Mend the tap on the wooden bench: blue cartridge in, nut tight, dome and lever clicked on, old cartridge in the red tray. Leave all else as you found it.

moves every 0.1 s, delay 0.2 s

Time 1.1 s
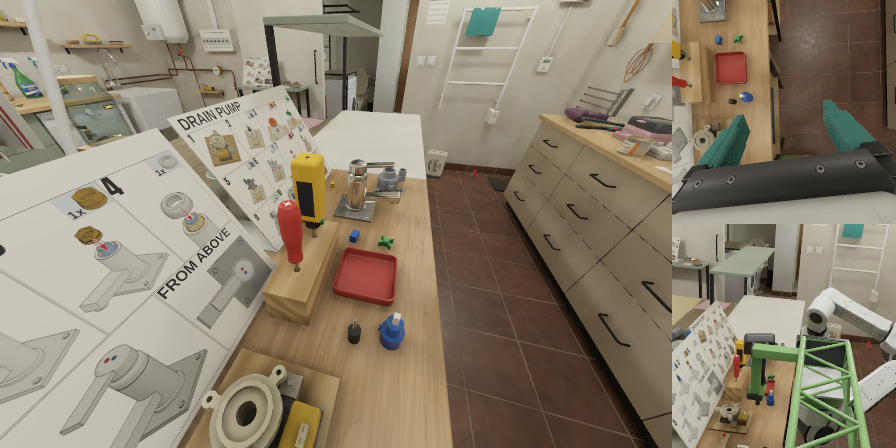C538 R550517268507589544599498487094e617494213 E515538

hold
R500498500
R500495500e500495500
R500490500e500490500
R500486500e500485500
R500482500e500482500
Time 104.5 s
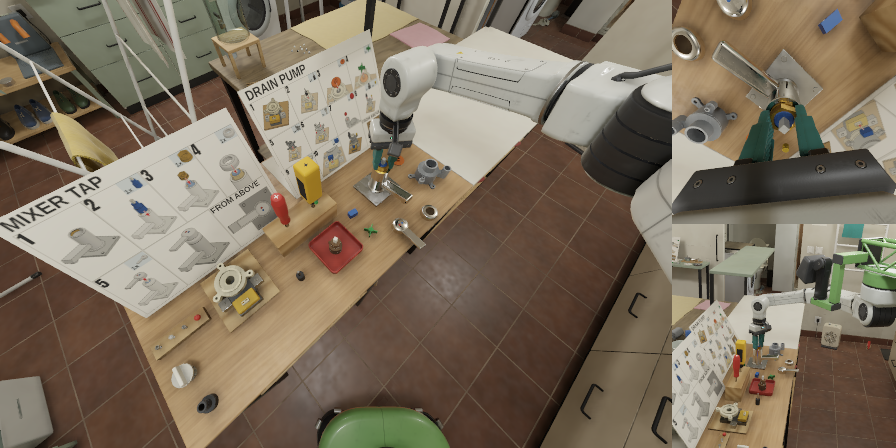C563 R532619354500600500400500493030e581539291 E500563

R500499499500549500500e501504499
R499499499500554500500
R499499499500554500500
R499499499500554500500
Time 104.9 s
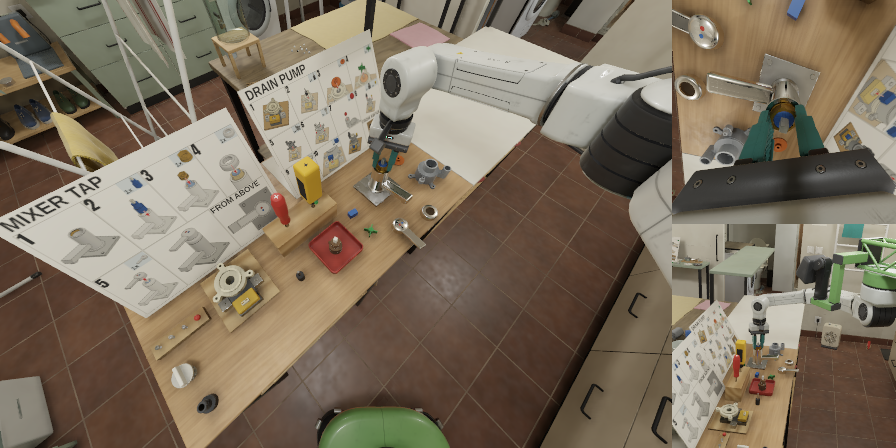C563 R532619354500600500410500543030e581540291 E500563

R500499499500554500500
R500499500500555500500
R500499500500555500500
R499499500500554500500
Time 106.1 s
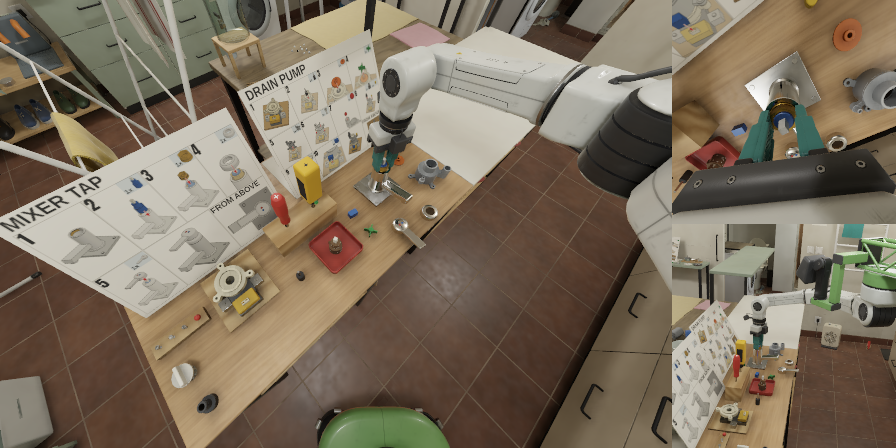C563 R532620354500600500596500527030e580540291 E500563

R500500500501555500500
R500500500501555500500
R500500500501554500500
R500500500501554500500
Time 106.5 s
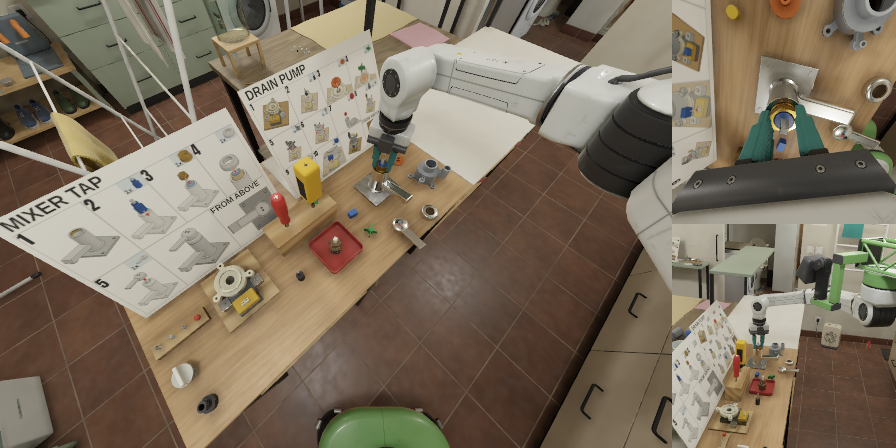C563 R531620354500600500586500449030e580540291 E500563

R500500500500554500500
R500500500500554500500
R500500500500554500500
R500500500500554500500
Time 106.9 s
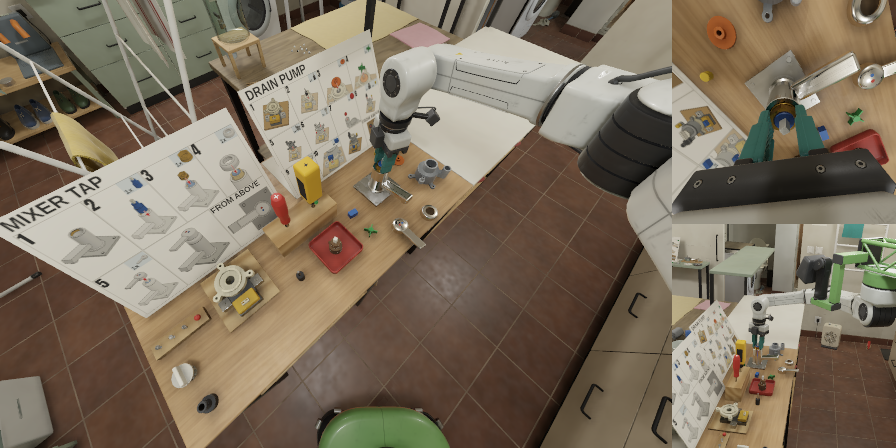C563 R532620354500600500523500403030e580540291 E500563

R500499500500542500500
R500499499500521500500
hold
hold
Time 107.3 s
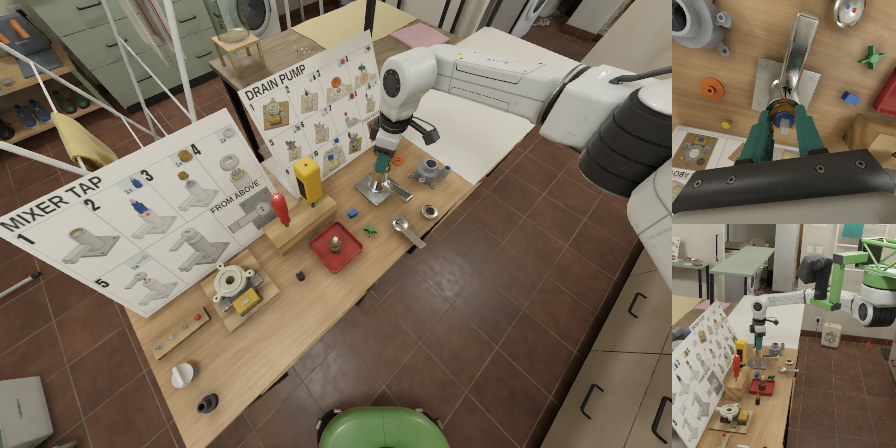C563 R532620354500600500458500409030e581540291 E500563

hold
R500499500500500500511
hold
hold
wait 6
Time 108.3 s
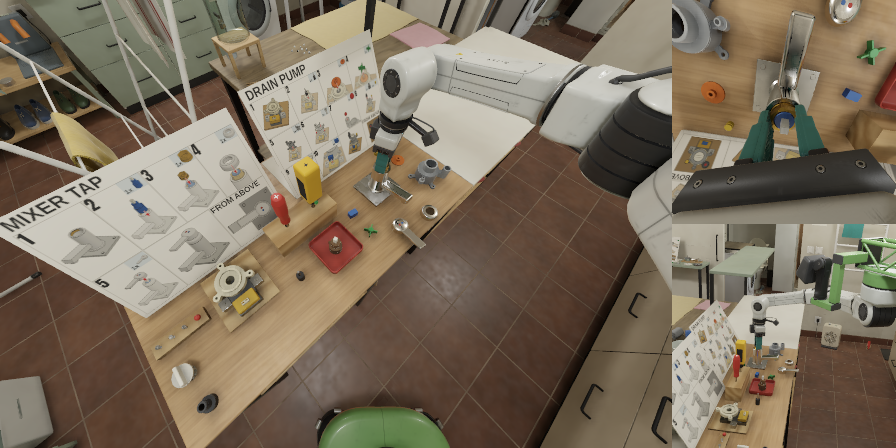C563 R532620354500600500456500410030e581540291 E500563

R500500499
R500500499500488500500
R500500500500467500500
R500500500500451500500
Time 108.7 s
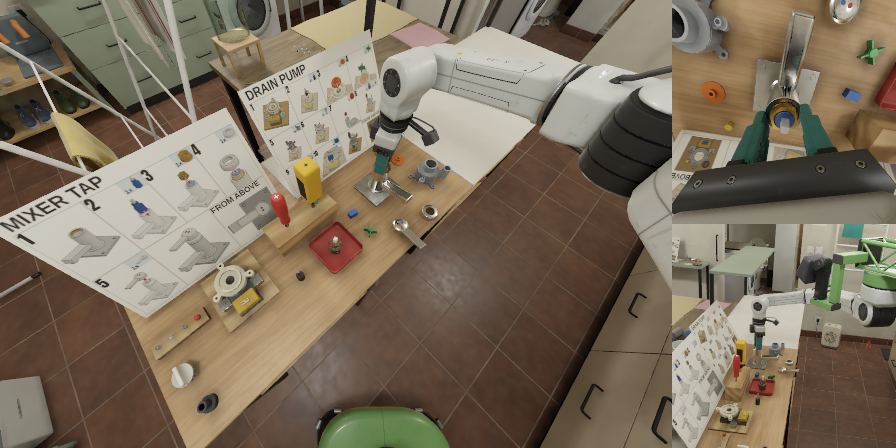C563 R531620354500600500456500410041e581540291 E500563

R500500499500446500500
R500500499501446500500
R500499500501446500500
R500499500500446500500
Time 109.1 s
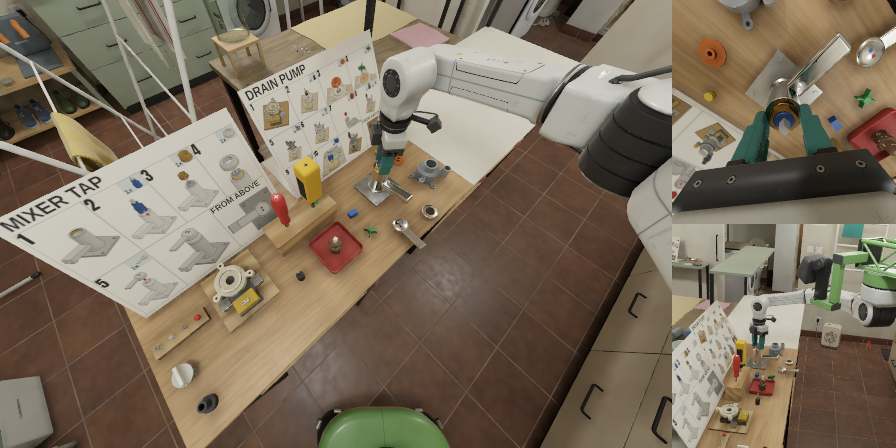C563 R531620354500600500517500401041e580540291 E500563

R500500500500446500500
R500500500500446500500
R500500500500446499500
R500499500500446500500
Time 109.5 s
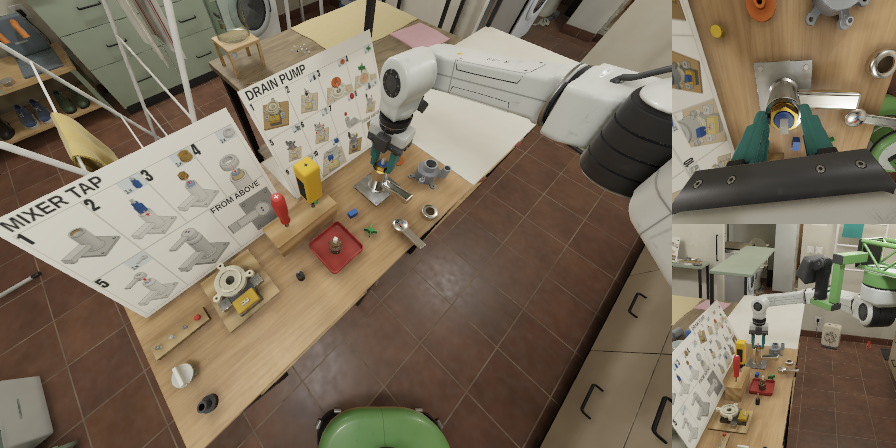C563 R531620354500600500583500444041e581540291 E500563

R500499500500446500500
R500500500500446500500
R500500499500446500500
R500500499500446500500
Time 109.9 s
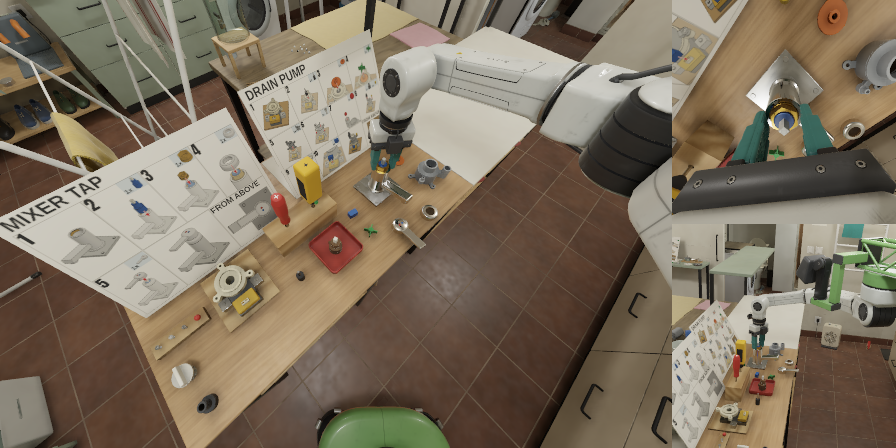C563 R532620354500600500598500521041e580540291 E500563

R500499500500446500500
R500499500500446500500
R500499500500446500500
R500500500500446500500
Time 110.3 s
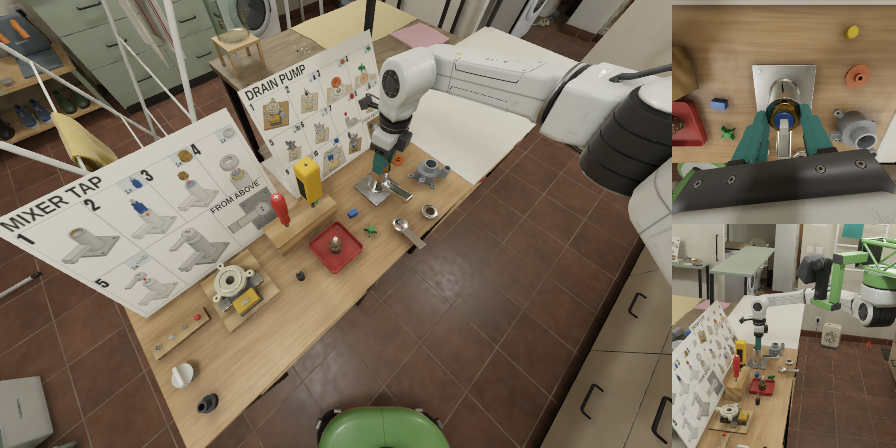C563 R531620354500600500553500585041e580540291 E500563

R500500500500446500500
R500500500500446500500
R500499500500446500500
R500499500500446500500
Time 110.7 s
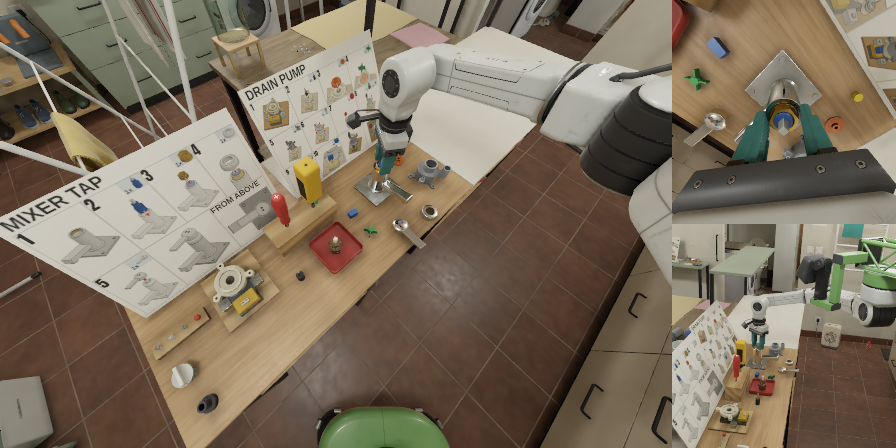C563 R531620354500600500475500597041e580539291 E500563

R500500499500446500500
R500500499500446500500
R500500500500446500500
R500499500500458500500
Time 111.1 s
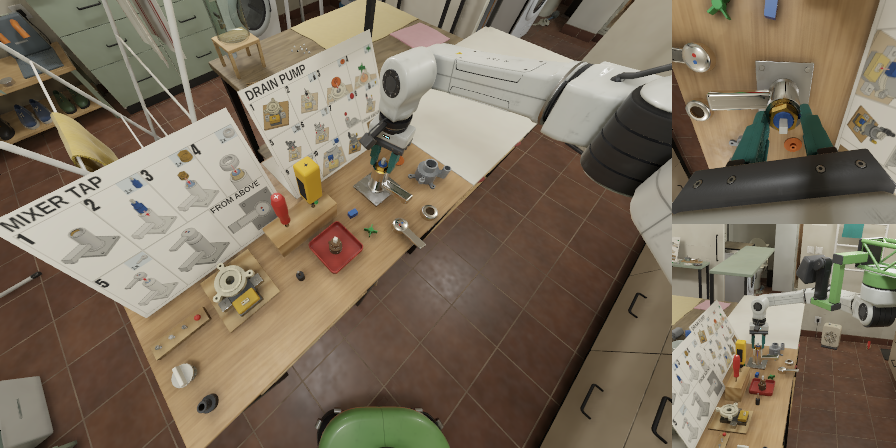C563 R531620354500600500413500549041e581539291 E500563

R500499500500480500500
hold
hold
hold
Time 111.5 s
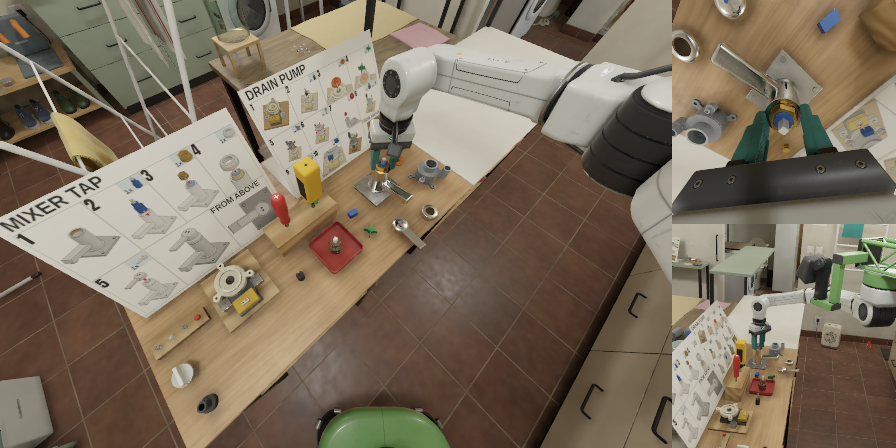C563 R531620354500600500400500493041e581539291 E500563

R500500500500500500460
hold
hold
hold
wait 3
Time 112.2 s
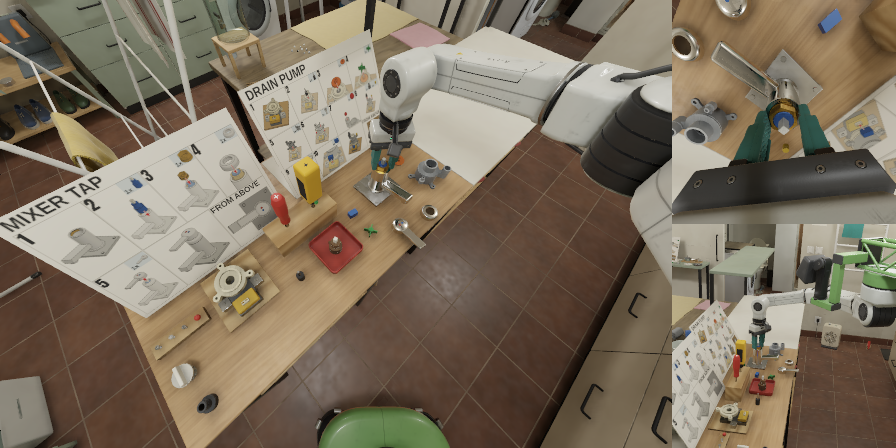C563 R531620354500600500400500493033e581539291 E500563

hold
R500500499500512500500
R500500499500533500500
R500500499500547500500
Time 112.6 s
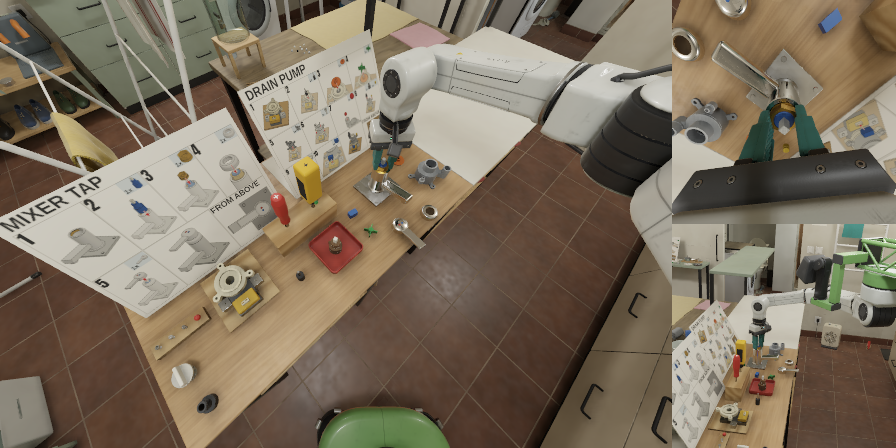C563 R532620354500600500400500495030e581539291 E500563

R500500499500552500500e500503500
R500500499500554500500
R500500499500554500500
R500500499500553500500
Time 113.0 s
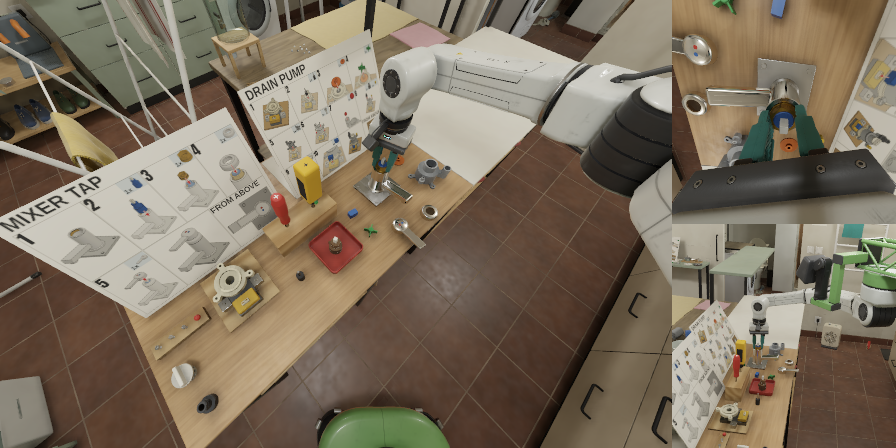C563 R532620354500600500420500560030e581540291 E500563

R499500499500553500500
R499500499500553500500
R499500499500553500500
R500500500500553500500
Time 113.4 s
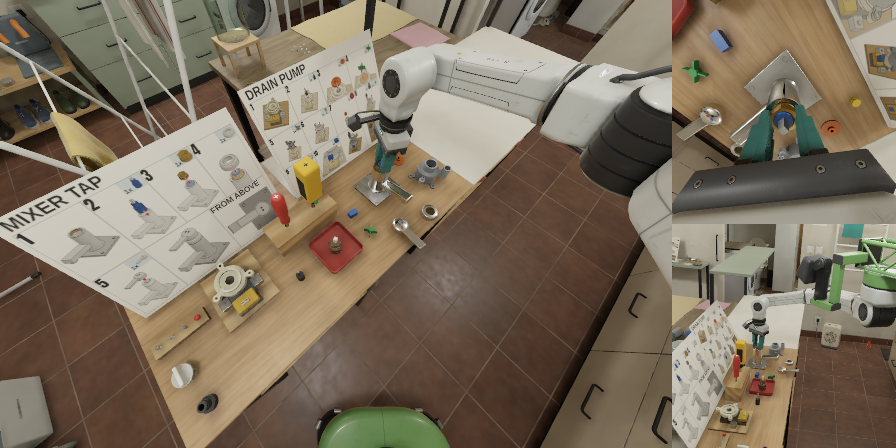C563 R532620354500600500486500599030e581540291 E500563

R500500500500553500500
R500500500500553500500
R499500499500553500500
R499500500500554500500
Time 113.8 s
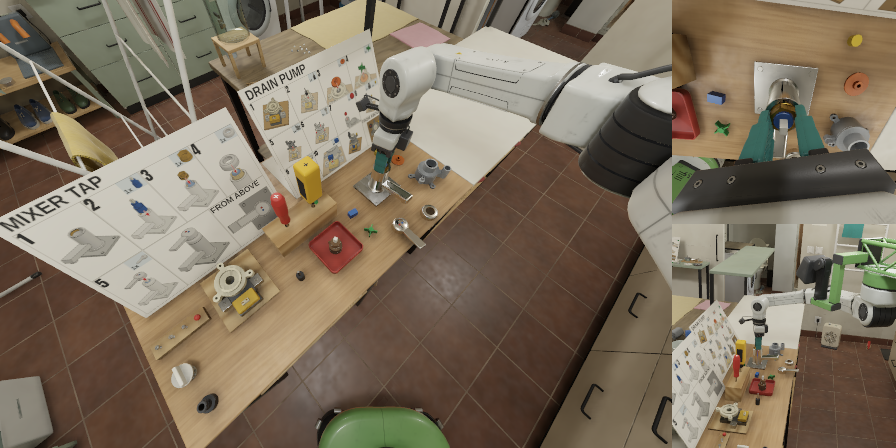C563 R532620354500600500561500579030e580540291 E500563

R499500500500554500500
R500500500501553500500
R500500500501553500500
R500500500501553500500
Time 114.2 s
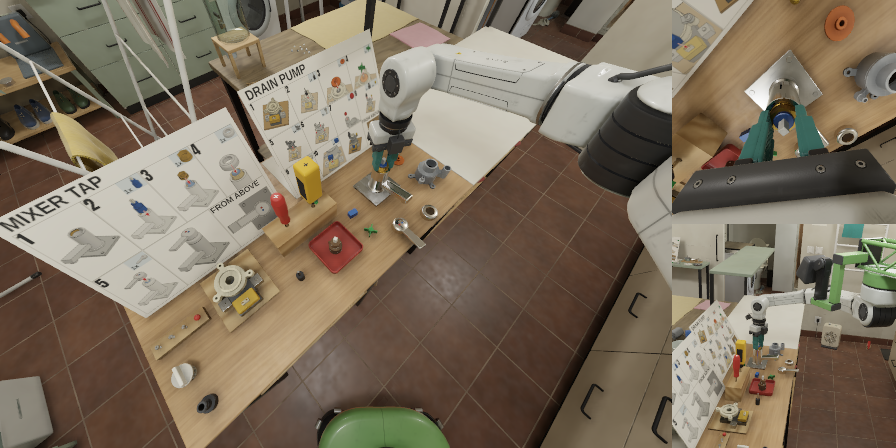C563 R532620354500600500599500512030e580540291 E500563

R500500500501553500500
R500500500501545500500
R500500500500532500500e501503499
R500500500500523500500
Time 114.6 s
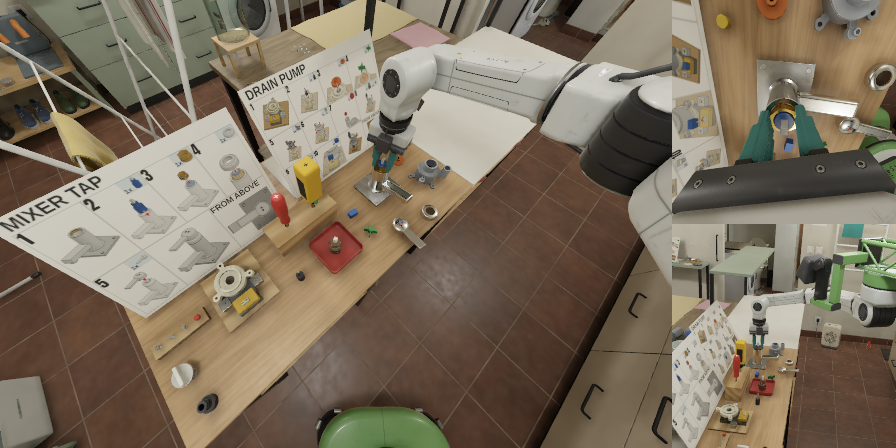C563 R532620354500600500579500439030e580540291 E500563

R500500500500521500500
R500500500500519500500
R500500500500514500500
R500500500500499500500
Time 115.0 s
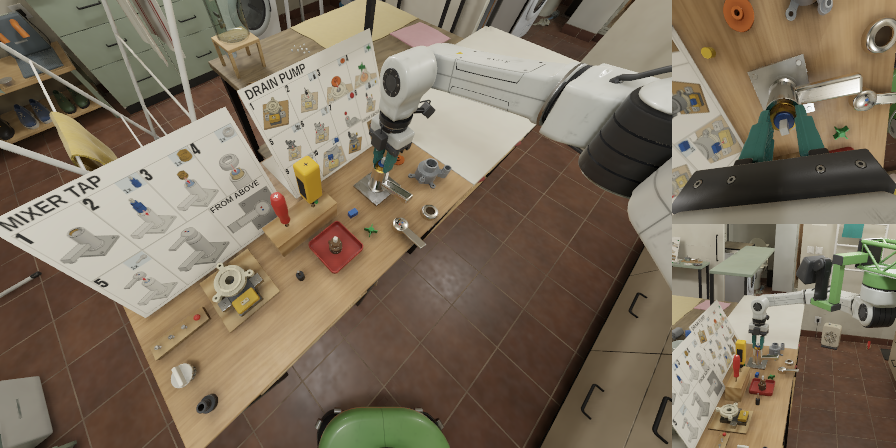C563 R532619354500600500556500417030e580540291 E500563

R500500500500496500500
hold
hold
hold
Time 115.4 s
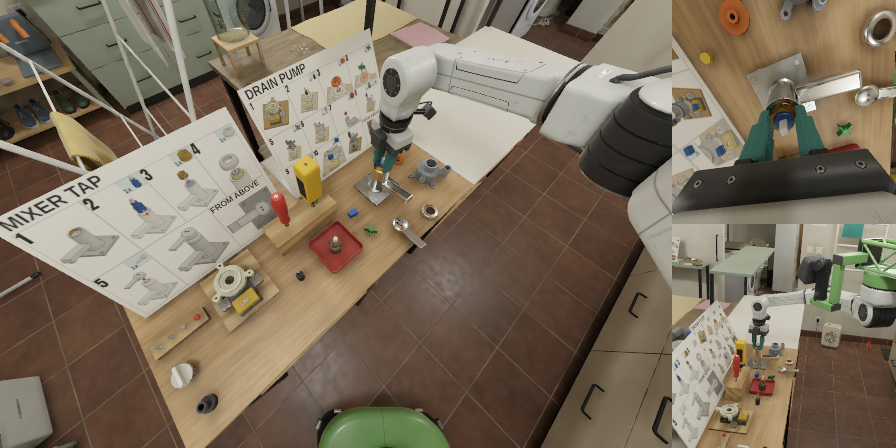C563 R532620354500600500553500415030e580540291 E500563

R500500500500499500536
hold
hold
hold
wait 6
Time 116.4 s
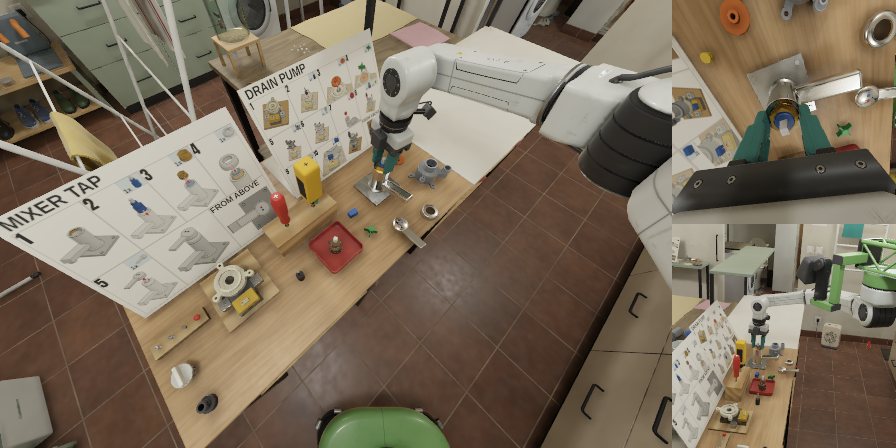C563 R532620354500600500554500416043e580540291 E500563

hold
hold
hold
R500495499
R500490499
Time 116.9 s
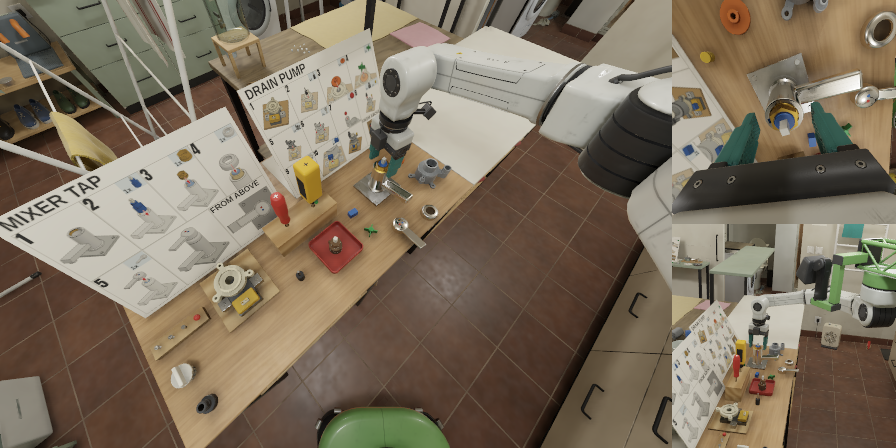C563 R532620354500600500554500416066e580540291 E500563

R500483500
R500479500500499500500
R508479497503488496500
R518483491508472491500
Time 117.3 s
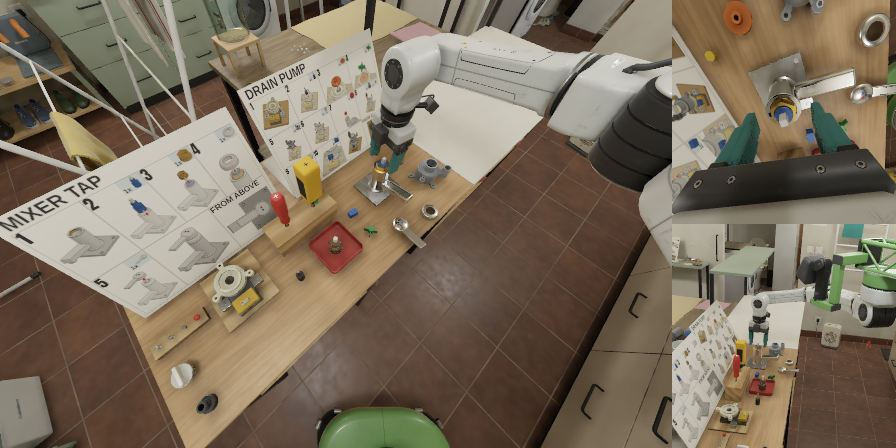C563 R531615354500600500554500416066e581538291 E500563

R530489484511463490500
R540496478512463491500
R544504475512466493500
R542510474512469495500
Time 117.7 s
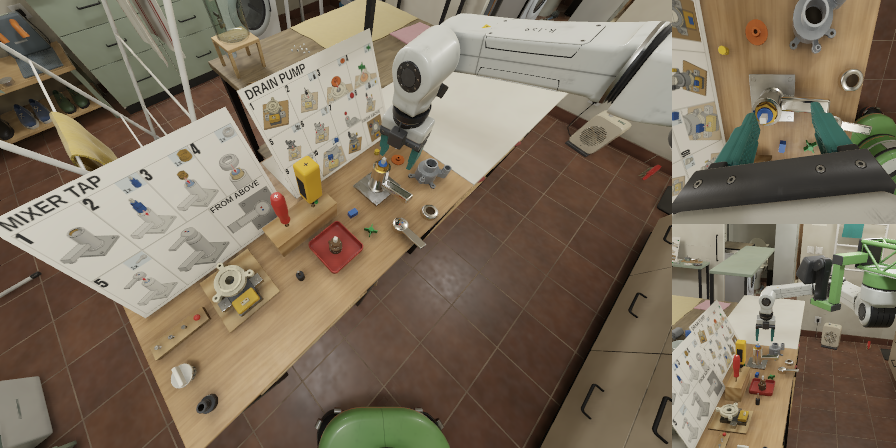C563 R541609349509599514583500445066e591529287 E500563

R539518476512470497500
R536525477512471498500
R529533480511472499500
R521540484511472501500
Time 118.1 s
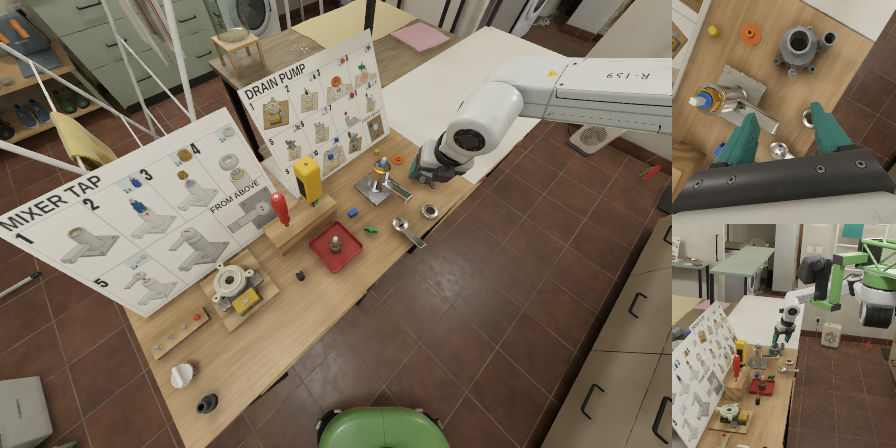C563 R559614338504593536599500489066e613525272 E500563

R513540490510476502500
R506534495508482502500
R502521499504489501500
R501508500
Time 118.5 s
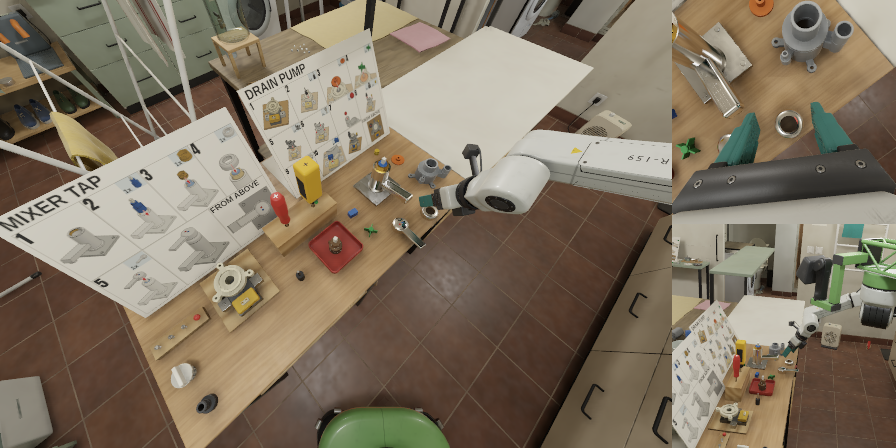C563 R567631333487587548596500527066e625534257 E500563

R500501500
hold
hold
R500503499501501500500
R500509499
